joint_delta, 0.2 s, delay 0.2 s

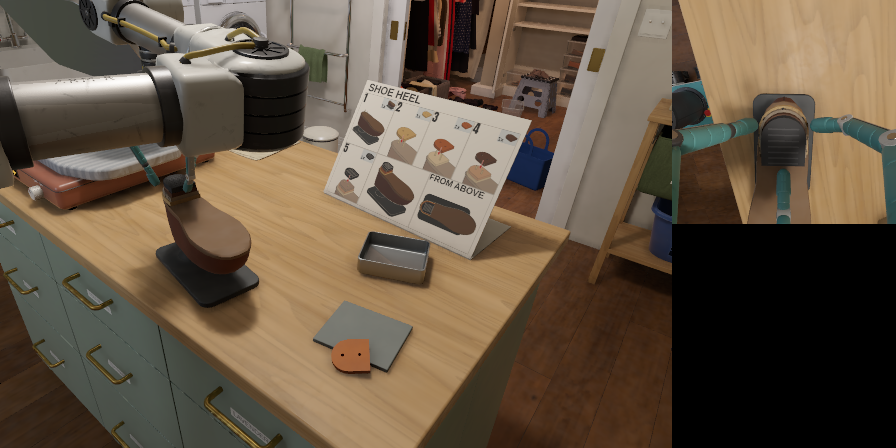R joints 89 25 -82 113 91 -98 128, 501 6 162, 0 0 -100, 76 -65 0, 63, tips 0 -38 199, 33 19 199, -33 19 199. Torso joints 428. Base. Camera 44 -702 543, 69 51 -51, 61 -79 4

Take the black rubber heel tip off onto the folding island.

R497501498502496503500489t500508500i493496500m507496500 B500500500
